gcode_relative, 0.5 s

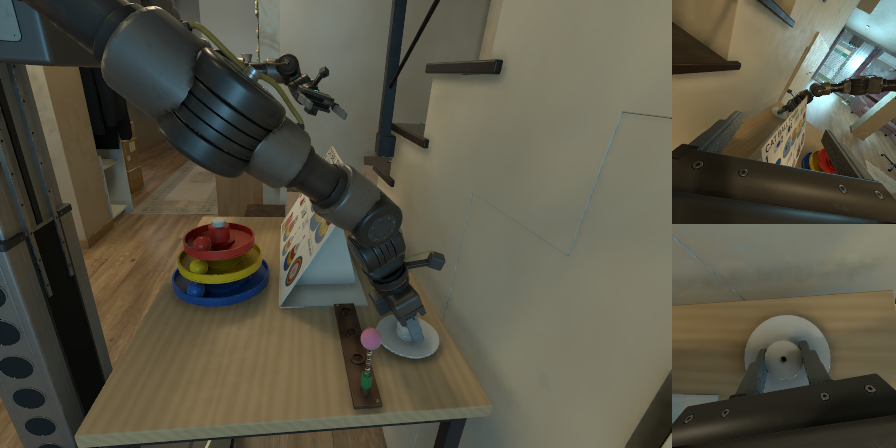R 674 -222 26, 44 8 -89, 18 -98 0, 43. L 554 332 361, 33 -92 -23, -89 -38 24, 110. Camera 439 -721 459, 14 91 -40, 99 -13 6

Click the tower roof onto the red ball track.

T1 G91 G1 X-87.4 Y-9.0 Z49.5 A0.3 B0.1 C5.9 S32.8
